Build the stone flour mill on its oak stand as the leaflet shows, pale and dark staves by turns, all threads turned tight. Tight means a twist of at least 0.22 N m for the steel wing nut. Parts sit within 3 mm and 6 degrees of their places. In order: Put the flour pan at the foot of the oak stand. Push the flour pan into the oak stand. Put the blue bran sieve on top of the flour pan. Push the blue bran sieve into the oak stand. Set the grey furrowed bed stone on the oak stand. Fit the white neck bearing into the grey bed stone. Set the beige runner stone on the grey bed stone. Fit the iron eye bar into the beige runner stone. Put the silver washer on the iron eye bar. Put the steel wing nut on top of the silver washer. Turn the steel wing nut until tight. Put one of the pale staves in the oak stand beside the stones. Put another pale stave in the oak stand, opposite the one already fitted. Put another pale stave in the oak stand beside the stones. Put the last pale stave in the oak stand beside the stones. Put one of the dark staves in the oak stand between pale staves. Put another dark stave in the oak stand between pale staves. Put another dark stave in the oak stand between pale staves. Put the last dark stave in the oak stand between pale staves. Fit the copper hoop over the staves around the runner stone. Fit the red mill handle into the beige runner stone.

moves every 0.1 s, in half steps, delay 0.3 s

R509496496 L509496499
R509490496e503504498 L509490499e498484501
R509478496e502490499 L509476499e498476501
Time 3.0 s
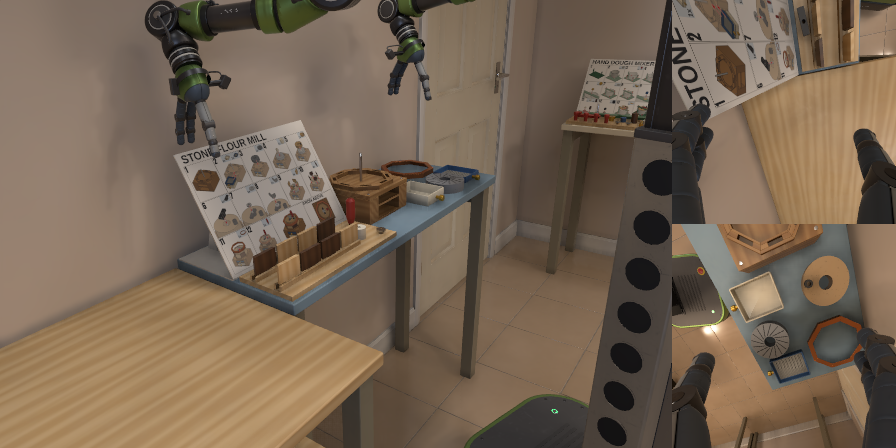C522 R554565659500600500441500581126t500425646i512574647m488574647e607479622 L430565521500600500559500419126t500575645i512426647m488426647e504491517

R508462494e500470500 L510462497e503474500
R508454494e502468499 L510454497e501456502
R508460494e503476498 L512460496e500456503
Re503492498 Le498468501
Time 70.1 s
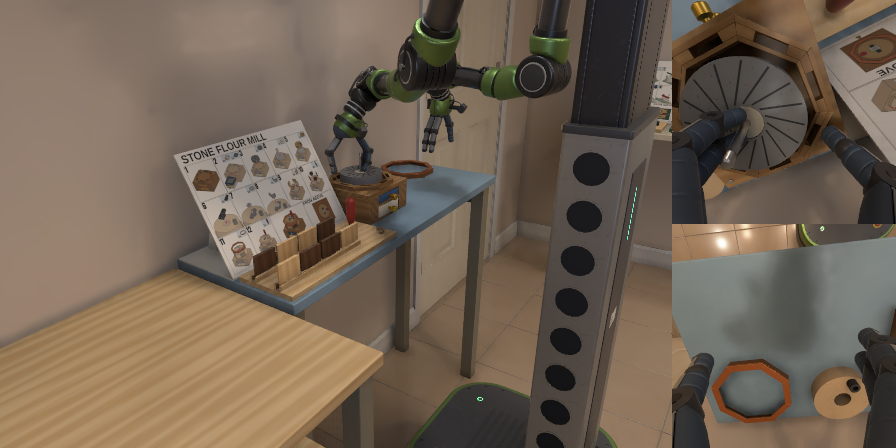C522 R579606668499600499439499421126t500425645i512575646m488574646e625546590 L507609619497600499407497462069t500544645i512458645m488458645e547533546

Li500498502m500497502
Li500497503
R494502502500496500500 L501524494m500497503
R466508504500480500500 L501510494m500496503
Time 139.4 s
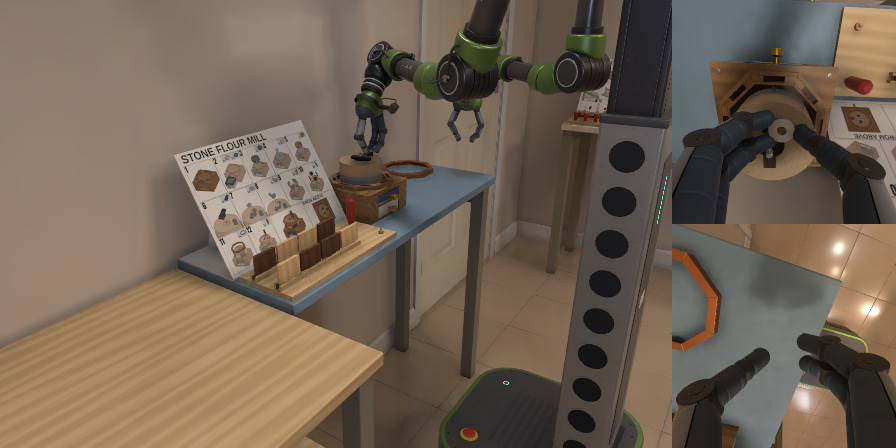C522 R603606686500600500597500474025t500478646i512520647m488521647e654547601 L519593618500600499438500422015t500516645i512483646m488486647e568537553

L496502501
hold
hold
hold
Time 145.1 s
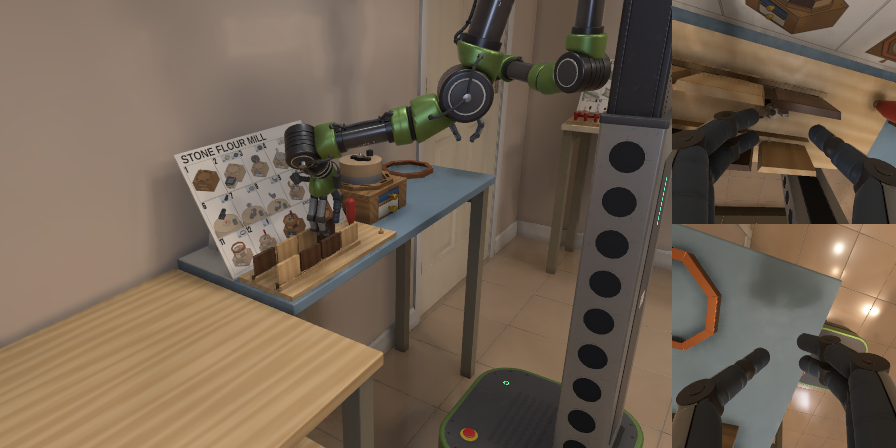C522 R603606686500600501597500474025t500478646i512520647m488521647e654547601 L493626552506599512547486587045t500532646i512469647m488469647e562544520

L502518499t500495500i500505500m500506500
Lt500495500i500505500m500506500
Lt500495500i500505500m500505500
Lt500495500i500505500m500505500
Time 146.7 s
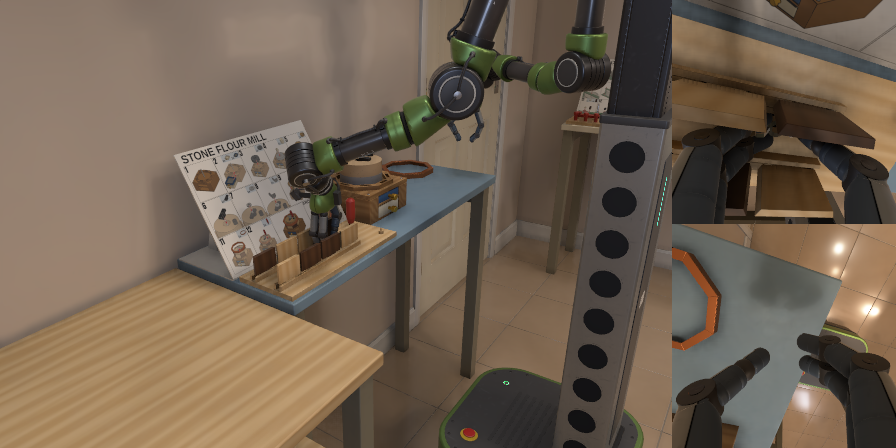C522 R603606686500600501597500474025t500478646i512520647m488521647e654547601 L493633551506599512547487588021t500520646i512481648m488483647e559543520

Lt500489496i500508497m500508497
Lt500491497
L503496500
L503474500
L503446500i500509497
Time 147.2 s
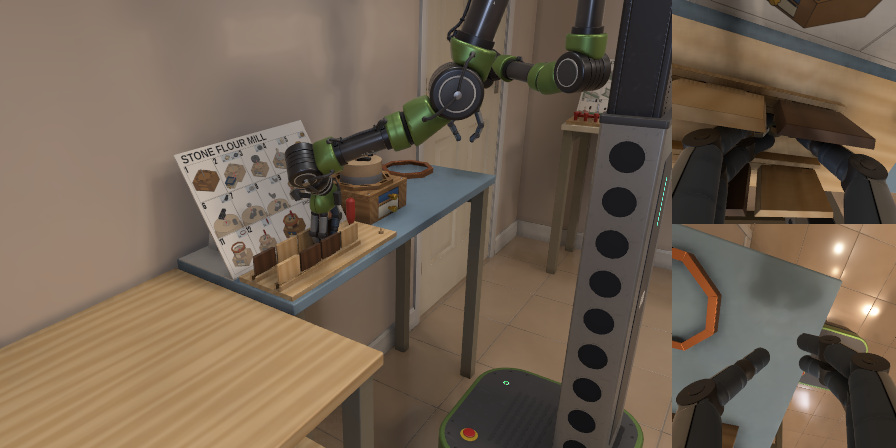C522 R603606686500600501597500474025t500478646i512520647m488521647e654547601 L493634551506599512547487588017t500518645i512482647m488485646e559543520

L508408494t500494498i500508497m500505498
L519384489t500496499i500507498m500504499
L536368482t500495499
L550364487500498500500t500493498i500508498m500505499
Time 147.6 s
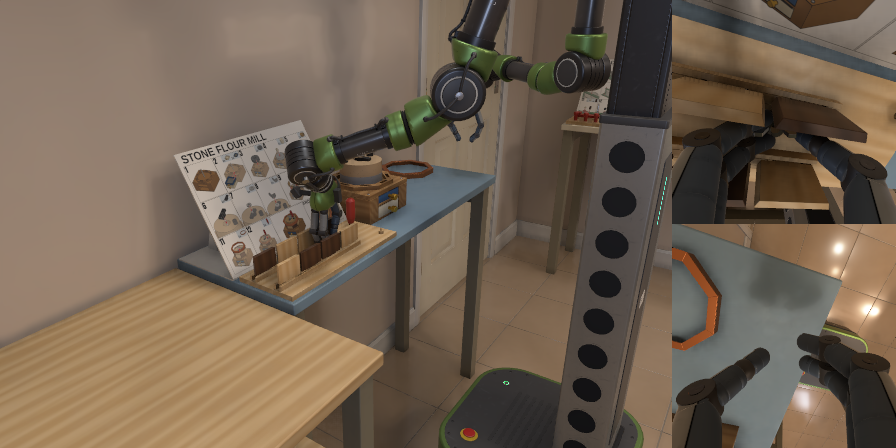C522 R603606686500600501597500474025t500478646i512520647m488521647e654547601 L493629552506599512547486587017t500517645i512482647m488485646e562544520

L559384524499492498500t500492497m500506498
L565412571497486500500i500508497
L561450614497482500500
L557476639497480500500
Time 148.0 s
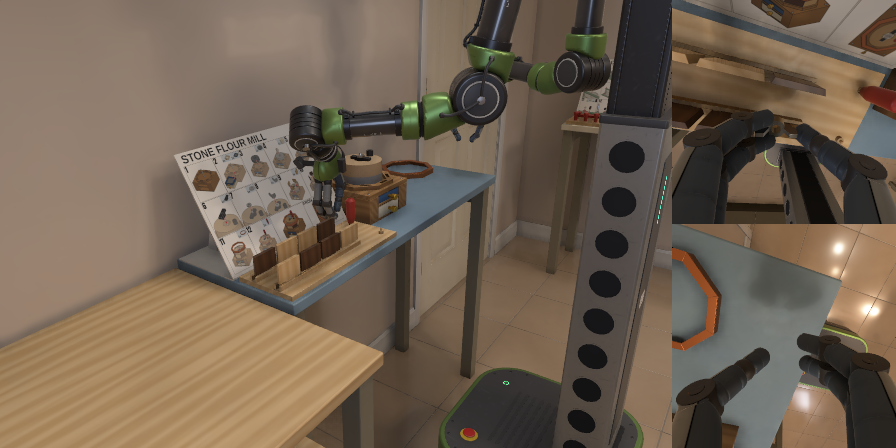C522 R603606686500600501597500474025t500478646i512520647m488521647e654547601 L498608550505599512546487588017t500518645i512482647m488485646e574546518

L553490647498480501500
L548494650498478501500
L543490651498478501500
L536486651500478500500
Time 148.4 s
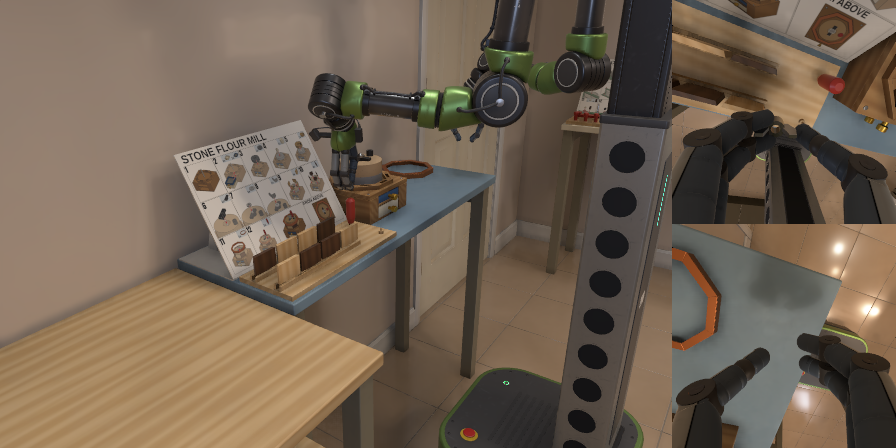C522 R603606686500600501597500474025t500478646i512520647m488521647e654547602 L508600567504599510537489592017t500518645i512482647m488486646e581546519

L527476652501480502500
L519466654501482502500
L510460652501482502500
L504460644500482500500
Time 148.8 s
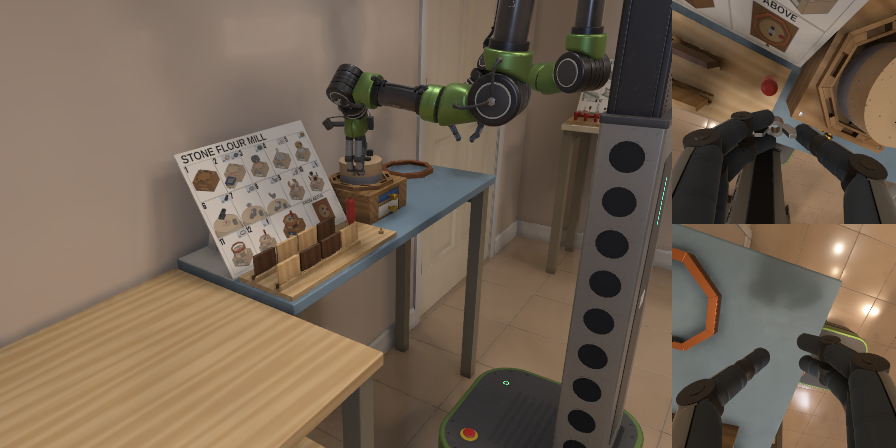C522 R603606686500600501597500474025t500478646i512520647m488521647e654547601 L514598592503600509526491596017t500518645i512482647m488486646e578546522

L502478614500486500500
L502498579501490502500
L502508540
L502506516501498502500t500494498m500504498
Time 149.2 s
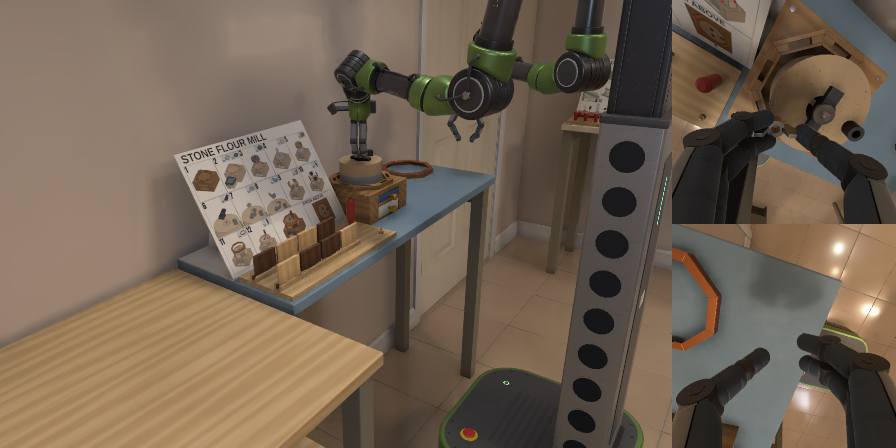C522 R603606686500600500597500474025t500478646i512520647m488521647e654547601 L515593616502600508516492598017t500518645i512482647m488486646e570544533

Lt500495499i500506498m500503499
hold
hold
hold
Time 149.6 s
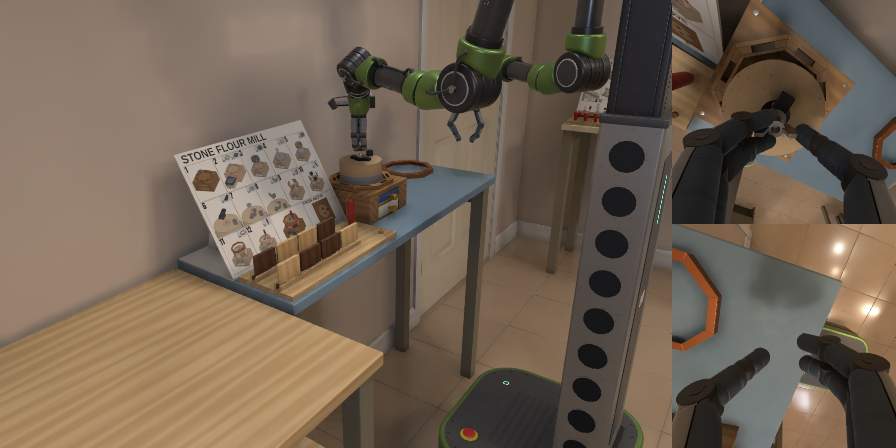C522 R603606686500600500597500474025t500478646i512520647m488521647e654547601 L516593624501600508513492599017t500518645i512483647m488486646e569543536

L503504498503500500500
L505510497504500502500
L505514497
L503512498501506502500
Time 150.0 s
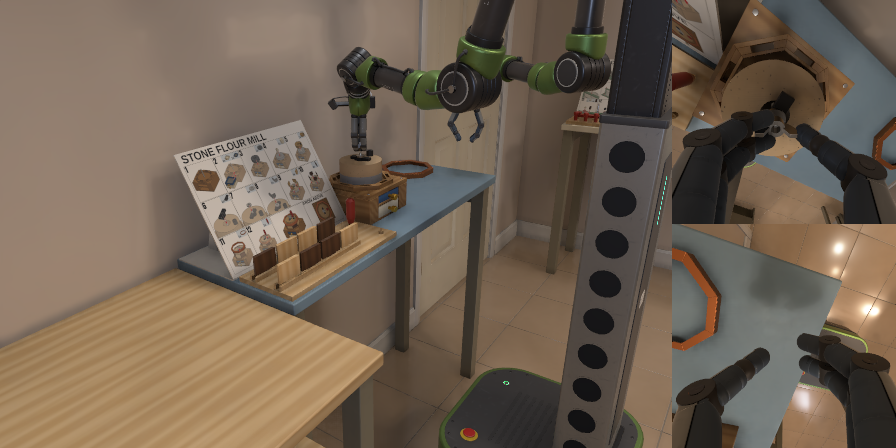C522 R603606686500600500597500474025t500478646i512520647m488521647e654547601 L515593624501600508513492599017t500518646i512483647m488485646e569543536

L504508495501538502500
L504504495500576500500
L505504494500606500500t500493497i500507498m500505498
L505502494500614500500t500492497
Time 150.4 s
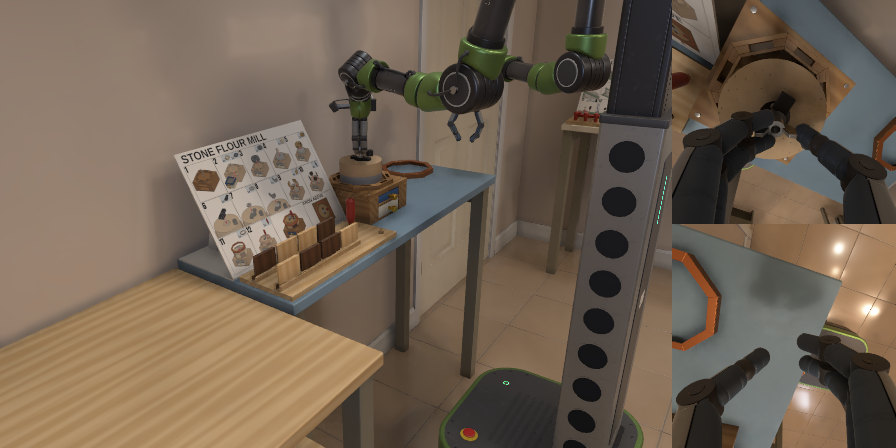C522 R603606686500600501597500474025t500478646i512520647m488521647e654546601 L516595624500600510515490598017t500518645i512483647m488485646e569543536

L504502495502586499500m500505498
L502502496500550497500i500507498
hold
hold
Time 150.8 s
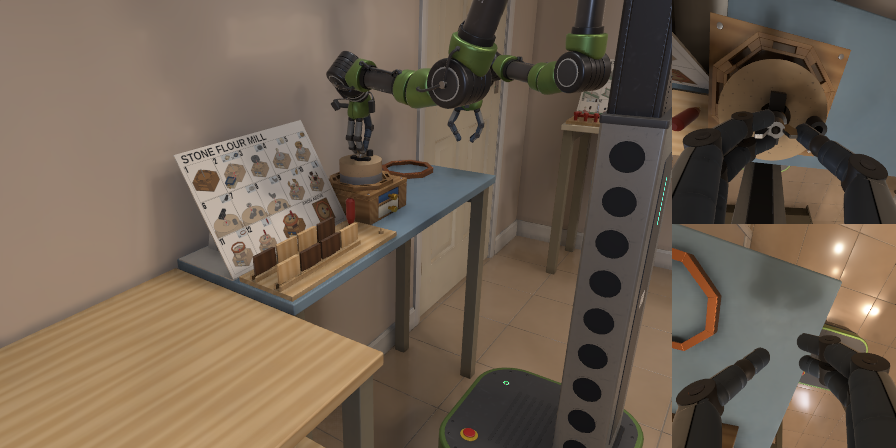C522 R603606686500600500597500474025t500478646i512520647m488521647e654546601 L517596623504600509564491577017t500518645i512483646m488486646e561540542

L500502497
hold
Lt500496499i500504499m500503499
L500500497t500499500i500501500m500501500
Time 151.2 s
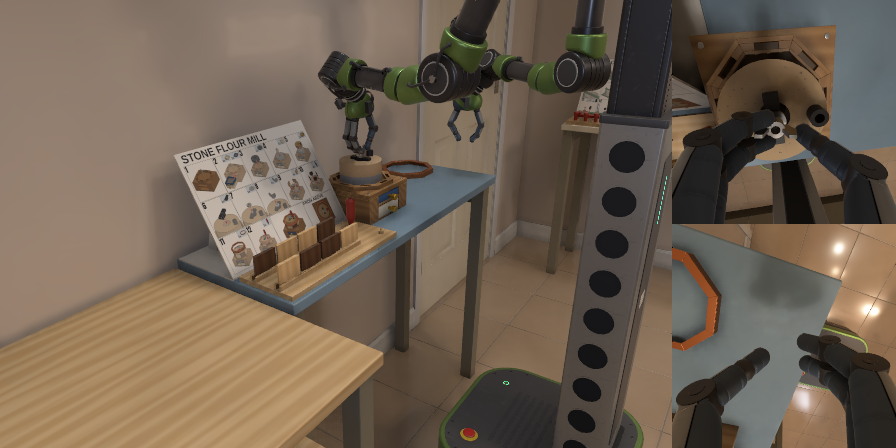C522 R603606686500600500597500474025t500478646i512520647m488521647e654547601 L517596623506599508574490567017t500518645i512483646m488486646e560539544

L500498497t500502500i500498500m500499500
L499496496t500503500i500497500m500497500
L497496495t500504500i500496500m500496500
L497494495t500508500i500492500m500490500
L497494495t500508500i500492500m500489500
L497492495t500505500
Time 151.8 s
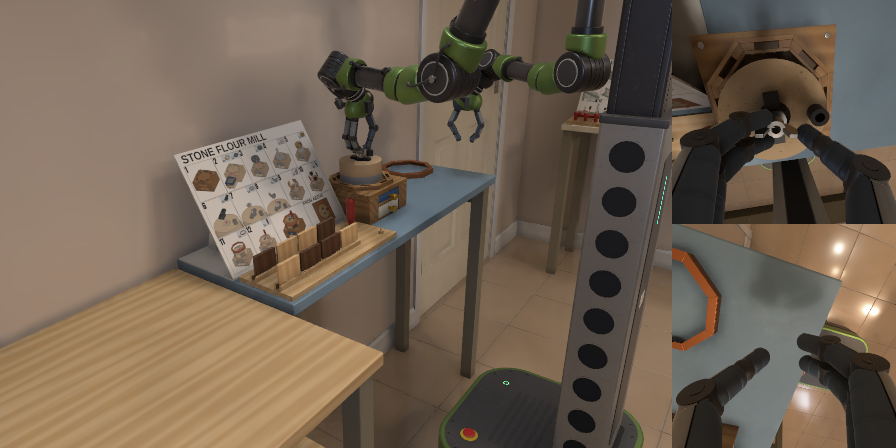C522 R603606686500600500597500474025t500478646i512520647m488521647e654547601 L517595623506599508574490567023t500522645i512480647m488483646e560539544

L495492493
hold
L490494500495500503500
L481496508487500509500
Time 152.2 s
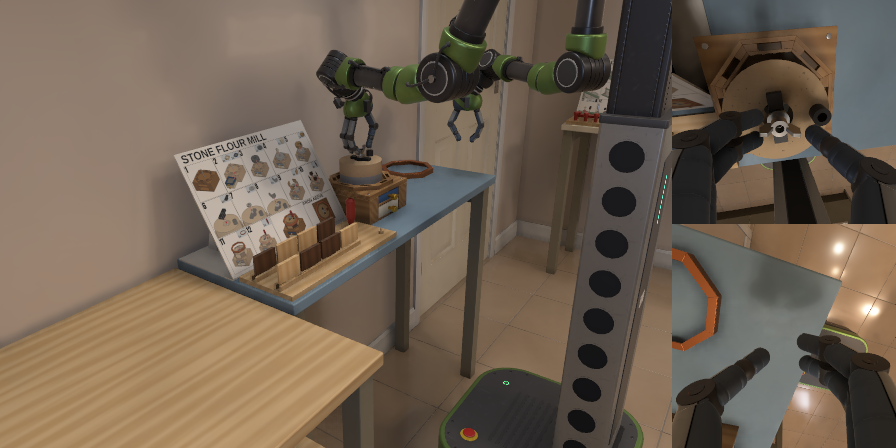C522 R603606686500600500597500474025t500478646i512520647m488521647e654547601 L516594623506599508574490567039t500529645i512472647m488473646e559539544

L474496509484500512500
L470498499487500509500
L479498491495502506500
L498502487498504504500
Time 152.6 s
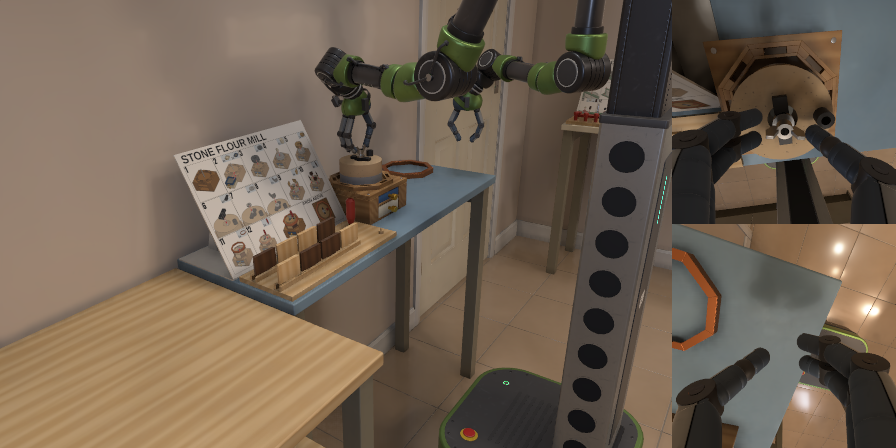C522 R603606686500600500597500474025t500478646i512520647m488521647e654547601 L513594623503600503574496567040t500529645i512472647m488472646e558537547

L517502486501508502500
L529500482500510500500
L526500474500510500500
L520500466500510500500t500501500
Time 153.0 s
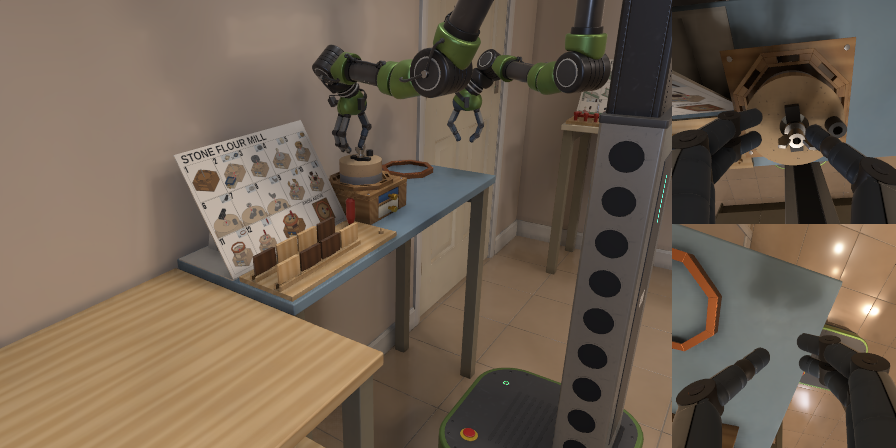C522 R603606686500600500597500474025t500478646i512520647m488521647e654547601 L511594622500600500575500566040t500529645i512472647m488472646e557537547

L506500464500510500500
L492500461500512500500
L478498466500512500500
L470500475500510500500
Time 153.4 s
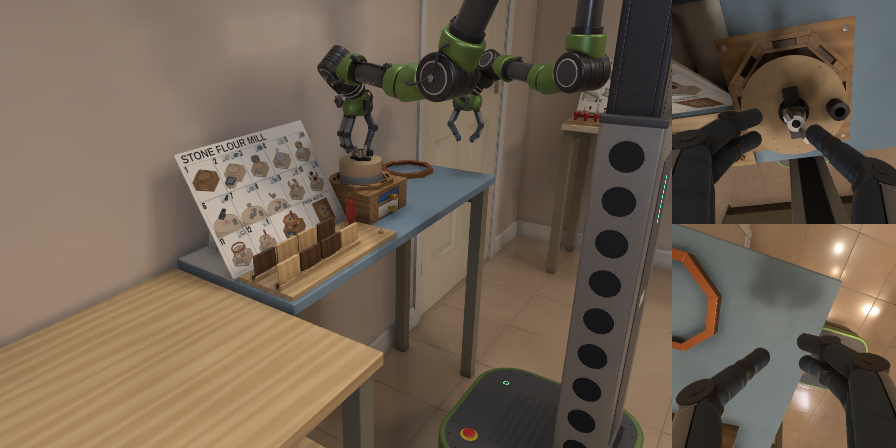C522 R603606686500600500597500474025t500478646i512520647m488521647e654547601 L515594618500600500579500562041t500530645i512472647m488472646e560539544

L464500487500510500500
L460498499500510500500t500497500
L463498509500510500500t500496500
L466498522500510500500t500495500
